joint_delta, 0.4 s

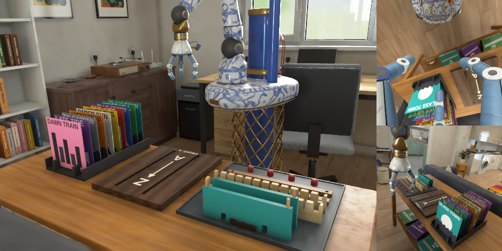R joints 14 2 14 127 -1 51 -54, 380 -1 288, 0 0 -100, 57 82 0, 88, tips 0 -57 147, 43 25 147, -43 25 147. Torso joints 542. Base. Camera 1277 1102 502, -61 -73 -30, -76 65 -4

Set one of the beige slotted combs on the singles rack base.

R402603528466456431830468t500514500i483491500m517491500
